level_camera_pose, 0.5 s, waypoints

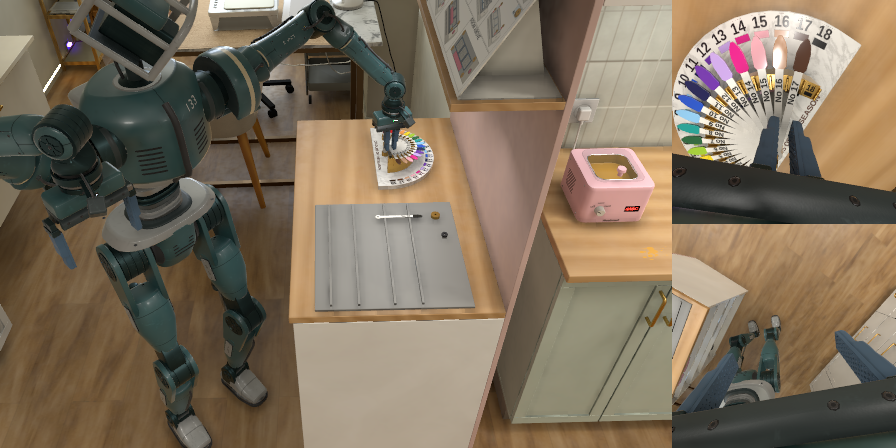R -381 685 707, 0 100 0, -68 0 -73, 110. L 160 1109 1560, -1 100 0, -96 -1 -29, 13. Base. Camera 1191, -1 68 73, 100 1 0
R405671427500600500432500427110 L540777640499600500404499471013 B500500500

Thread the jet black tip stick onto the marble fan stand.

L540773636499600500407499463029
